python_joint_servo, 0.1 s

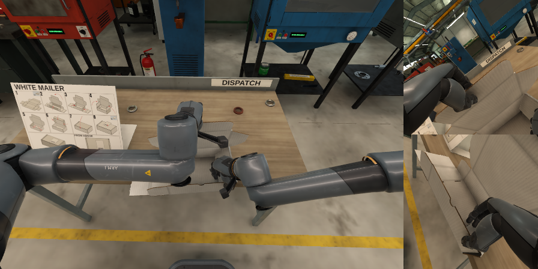R joints 59 65 -102 131 16 -51 76, 412 -71 869, -6 -8 -100, 83 55 -9, 32, tips 17 23 124, 26 71 125, 6 71 125, -14 67 120. L joints 51 48 -70 135 7 -92 87, 499 19 1065, 33 -3 -94, -94 5 -33, 0, tips 18 -37 123, 24 -52 125, 6 -50 124, -13 -48 120. Torso joints 715. Base. Head 0 50. Camera 126 2 1466, 64 0 -77, 0 -100 0
right.servo_j([1.037, 1.126, -1.774, 2.288, 0.279, -0.883, 1.325])
right.gripper.move(0.032)
right.move_thumb(0.017, 0.023, 0.124)
right.move_index(0.026, 0.071, 0.125)
right.move_middle(0.006, 0.071, 0.125)
right.move_ring(-0.014, 0.067, 0.120)
left.servo_j([0.895, 0.838, -1.221, 2.357, 0.123, -1.600, 1.523])
left.gripper.move(0.000)
left.move_thumb(0.018, -0.037, 0.123)
left.move_index(0.024, -0.052, 0.125)
left.move_middle(0.006, -0.050, 0.124)
left.move_ring(-0.013, -0.048, 0.120)
torso.move(0.715)
base.move(0.000, 0.000, 0.000)
head.move(0.000, 0.872)

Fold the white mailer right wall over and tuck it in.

right.servo_j([1.016, 1.136, -1.779, 2.279, 0.244, -0.861, 1.347])
right.gripper.move(0.031)
right.move_thumb(0.017, 0.024, 0.123)
right.move_index(0.026, 0.071, 0.124)
right.move_ring(-0.015, 0.066, 0.121)
left.servo_j([0.898, 0.836, -1.221, 2.352, 0.127, -1.603, 1.521])
left.gripper.move(0.001)
left.move_thumb(0.021, -0.063, 0.111)
left.move_index(0.023, -0.037, 0.118)
left.move_middle(0.006, -0.045, 0.122)
left.move_ring(-0.013, -0.044, 0.118)
torso.move(0.714)
